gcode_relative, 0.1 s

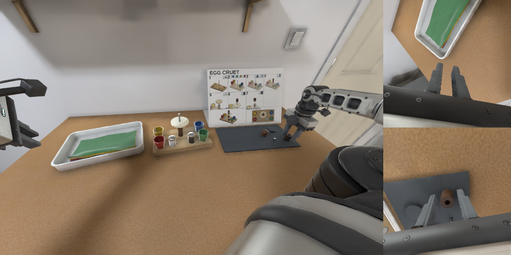R 213 -687 31, 0 0 -100, -91 42 0, 38. L 521 135 221, 50 0 -87, -87 0 -50, 18. Base. Head -35 38. Camera 110 -50 432, 64 -46 -61, -58 -81 0

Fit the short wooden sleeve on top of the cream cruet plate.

T1 G91 G1 X0.0 Y0.0 Z0.0 A0.0 B0.0 C0.0 S33.4
